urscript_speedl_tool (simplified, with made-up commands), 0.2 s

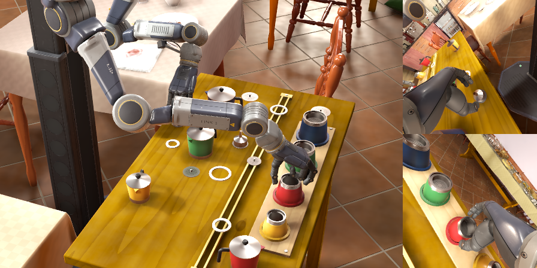R 240 1088 1299, -2 100 -2, 100 2 10, 66, tips 15 6 124, 23 87 125, 6 87 125, -10 41 63, -22 40 56. L -72 1100 1663, 0 100 -1, 33 1 94, 48, tips 15 -16 124, 24 -78 125, 6 -79 125, -10 -40 66, -21 -39 60. Base. Camera 1159, 0 59 81, 100 0 0

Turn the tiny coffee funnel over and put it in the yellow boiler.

right: speedl(in_tool([0.001, -0.007, -0.065, -0.04, 0.07, 0.00]), a=5)
right: rq_move(80)
right: set_thumb([0.000, 0.000, 0.000])
right: set_index([0.000, 0.000, 0.000])
right: set_middle([0.000, 0.000, 0.000])
right: set_ring([0.000, -0.002, 0.006])
right: set_little([0.000, 0.000, 0.000])
left: speedl(in_tool([0.000, 0.000, 0.000, 0.00, 0.00, 0.00]), a=5)
left: rq_move(128)
left: set_thumb([0.000, 0.000, 0.000])
left: set_index([0.000, 0.000, 0.000])
left: set_middle([0.000, 0.000, 0.000])
left: set_ring([0.000, 0.000, 0.000])
left: set_little([0.000, 0.000, 0.000])
set_base([0.000, 0.000, 0.00])
